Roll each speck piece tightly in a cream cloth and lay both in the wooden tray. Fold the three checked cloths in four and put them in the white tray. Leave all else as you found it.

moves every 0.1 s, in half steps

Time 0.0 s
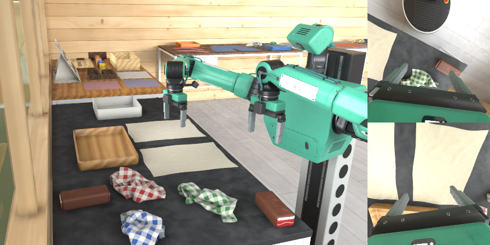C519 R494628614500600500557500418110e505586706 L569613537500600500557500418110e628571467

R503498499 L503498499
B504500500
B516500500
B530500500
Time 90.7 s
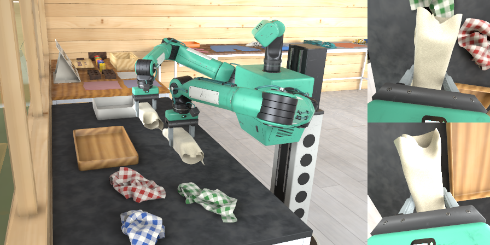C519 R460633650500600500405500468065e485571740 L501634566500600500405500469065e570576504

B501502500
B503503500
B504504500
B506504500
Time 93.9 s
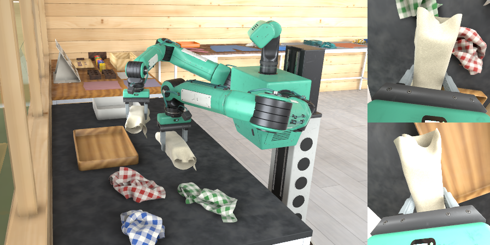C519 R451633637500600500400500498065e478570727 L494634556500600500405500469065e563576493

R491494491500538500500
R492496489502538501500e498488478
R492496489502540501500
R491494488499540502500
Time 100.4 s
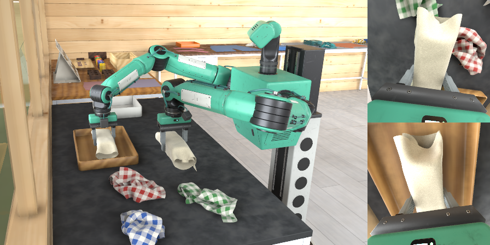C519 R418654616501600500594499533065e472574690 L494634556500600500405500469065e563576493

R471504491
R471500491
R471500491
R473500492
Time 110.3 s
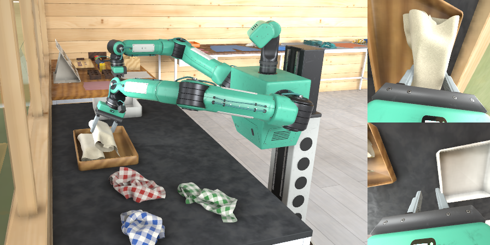C519 R420620708500600500468500595036e497572760 L416644612460591487414458471065e511584560

L499494497499500502500
L491494495498500503500
L485496494499500506500
L482500492498500508500e497504514
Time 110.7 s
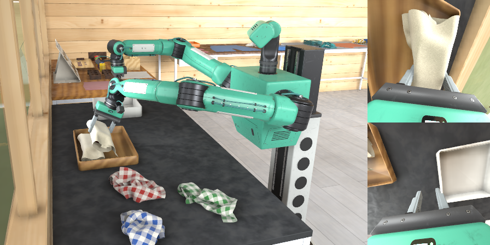C519 R420620708500600500468500595036e497572760 L414644611457589486415455471065e511584561

L489506491
L499510497498500503500
L511514501
L519514504500500500500
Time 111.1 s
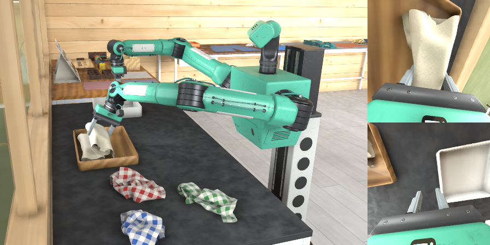C519 R420620708500600500468500595036e497572760 L413647611456588484416453472065e511585562

L525512505501500498500
L530510508502500497500
L530510508503500495500
L529512509503500495500
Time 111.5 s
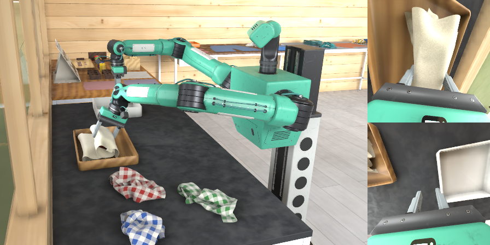C519 R420620708500600500468500595036e497572760 L418650612458590486415456471065e511585559

L529514509502500492500
L530516508504500489500
L530518508507500483500
L530514508508500482500e497510505
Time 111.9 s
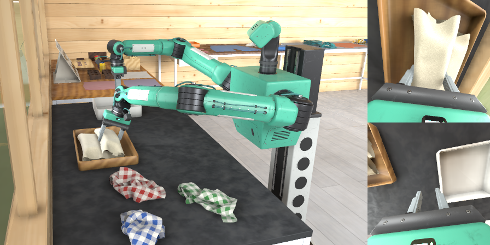C519 R420620708500600500468500595036e497572760 L424654614467594489411465470065e511587558

L532510509507500479500e498512508
L532508509508500477500
L530510508508500473500
L527512506508502473500
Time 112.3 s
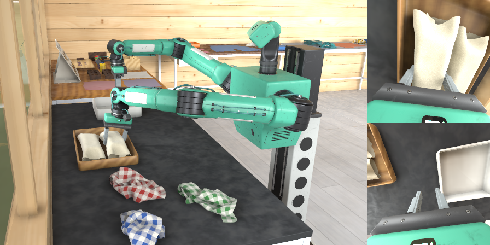C519 R420620708500600500468500595036e497572760 L430657616485599495407484468065e510590559

L524510506509500475500
L521506507507500479500
L516504504506500485500
L509502500503500490500
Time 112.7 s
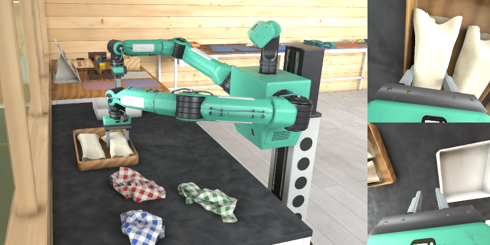C519 R420620708500600500468500595036e497572760 L433659617499600500405499468065e509595562

L505500498
hold
hold
hold
L501500498500500500510
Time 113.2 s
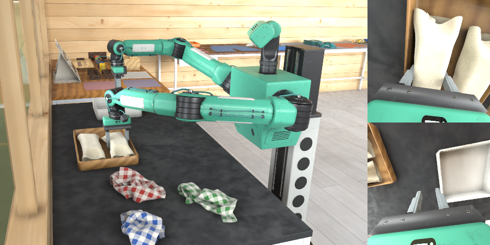C519 R420620708500600500468500595036e497572760 L433659617500600500405500468065e509595563

L501498498500500500509
L501494498
L501484498
L503474499
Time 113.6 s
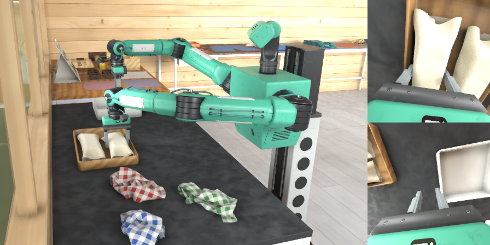C519 R420620708500600500468500595036e497572760 L433658617500600500405500468075e509595563

L503462499
L503452499e501476510
L504446497e501472510
L505444496e502472508
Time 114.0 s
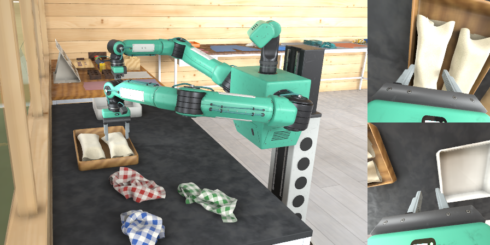C519 R420620708500600500468500595036e497572760 L433649617500600500405500468074e510590563

L509442491500498500497e504474500
L531440474500492500497e512466466
L554440457500488500500e522462432
L565446445500484500500e530462418
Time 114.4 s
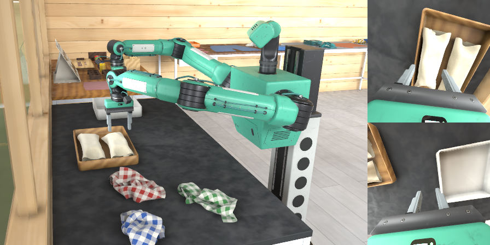C519 R420620708500600500468500595036e497572760 L438638613499600499407499463071e513582555

L563454448501484498500e530472425
L547468460501488498500e522482448
L532480475501494498500e516488468
hold
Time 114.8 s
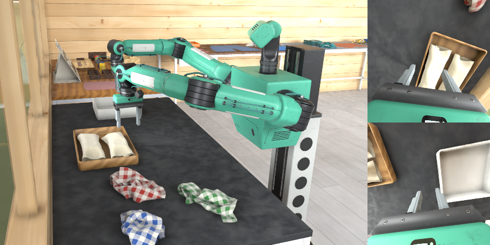C519 R420620708500600500468500595036e497572760 L448631604500600500410500456071e518577543

L507496495500498500500
hold
hold
hold
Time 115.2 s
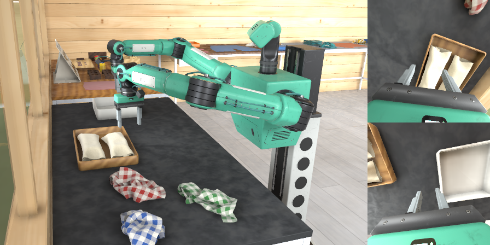C519 R420620708500600500468500595036e497572760 L448630604500600500411500455071e519576542

L503498499
hold
L503500499
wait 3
B500504500
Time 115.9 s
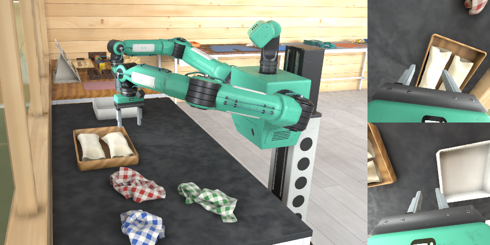C519 R420620708500600500468500595036e497572760 L448631604500600500411500455071e519576542

B500517500
B499533499
B499545499
B499548499
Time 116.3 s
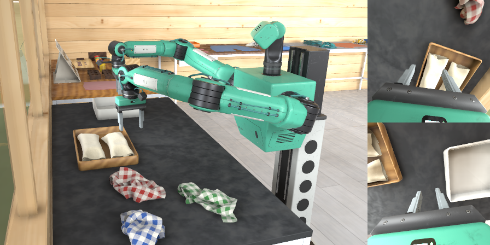C519 R424620697500600500468500595036e501572749 L452631593500600500411500455071e523576530

B499542500
B499528500
hold
L500498509
